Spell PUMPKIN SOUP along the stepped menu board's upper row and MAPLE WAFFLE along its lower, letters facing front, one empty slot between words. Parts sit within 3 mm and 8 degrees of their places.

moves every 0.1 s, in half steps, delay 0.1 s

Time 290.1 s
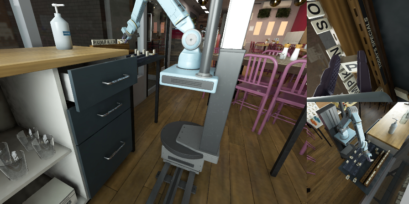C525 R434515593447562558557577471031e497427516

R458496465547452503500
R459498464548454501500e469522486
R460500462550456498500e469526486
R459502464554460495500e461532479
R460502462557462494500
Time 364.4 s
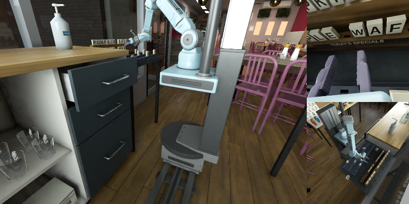C525 R442523589416553512522512597037e504431537

R546516373490490454500
R546516381494498452500
R541514392498504452500
R536512405501506456500
R533510417500508461500
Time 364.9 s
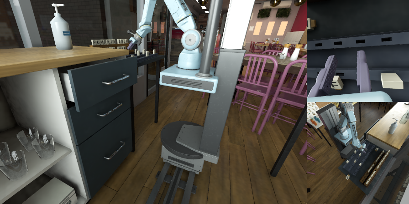C525 R453527559445583508525508597037e508419514

R528506430502510466500
R522506443503512472500
R515510463502510480500
R510514480502504489500
R504516493500502496500
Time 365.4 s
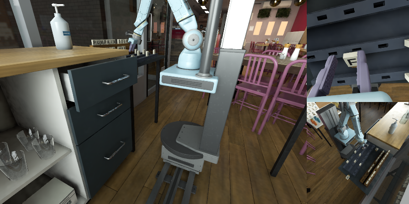C525 R459530545465593513533499594037e508416501

R501514498
R500508500
hold
R500500500
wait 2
R500510500498500499500
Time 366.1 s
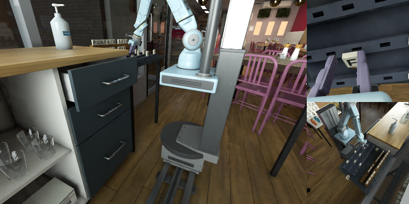C525 R459531545466593513534499594037e507417502

R501522498497500501500
R501524498497502501500
R501518498
R499512497
R498506499500498500487
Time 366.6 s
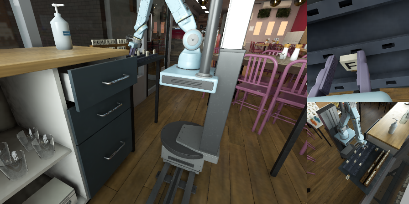C525 R459536545466593512535501594037e504419506

R500502500
hold
R499500497
hold
hold
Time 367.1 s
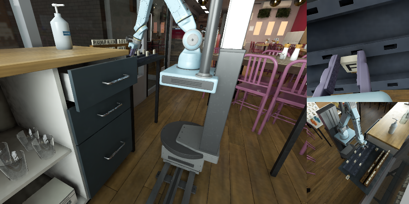C525 R458537544466593511534501594031e504419506

R502500501500502500490
hold
R500496500500500500500
R500488500
R498476503
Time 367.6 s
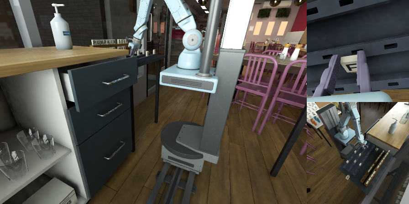C525 R459536544466593511534501594031e505419505

R498462508501500503500
R493456526504500509500
R484456554507502516500
R478458580510502522500
R473454596513502529500
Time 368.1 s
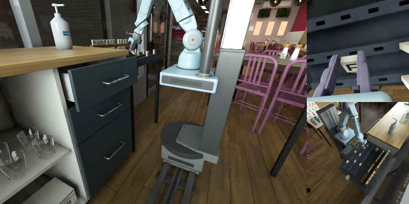C525 R456526553458589515535501594031e512415508

R472450609515502533500
R470450613514502534500
R467454618516502535500
R468464616516502535500
R468476616515502537500
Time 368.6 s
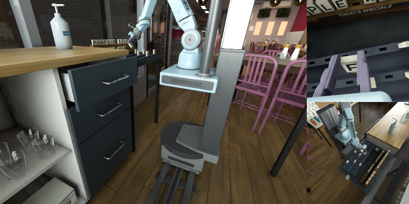C525 R447512587431567529538499593031e511420522

R470486617515502537500
R471492618518502536500
R471494615516502535500
R471494611514502534500
R474498601514502532500
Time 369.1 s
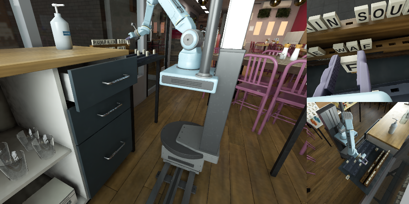C525 R439509619415536538540498592031e504435543

R479506578512502526500
R484522551508502519500
R486536527504500509500
R488546512
R491544504
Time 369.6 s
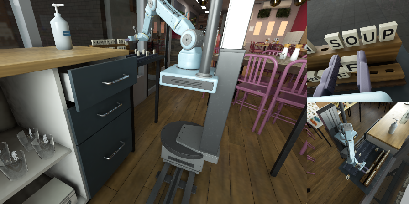C525 R436514632411520541542497591031e501449555

R495530501
R497514501
hold
hold
hold
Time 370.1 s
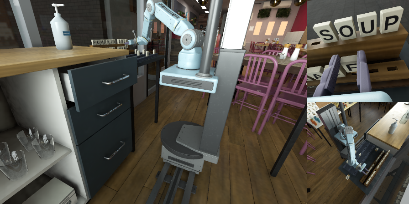C525 R434520632411521541541498591031e500452556

R501502498
R502506497
R499508497501500503500
R498510499
R500510500
R500508500
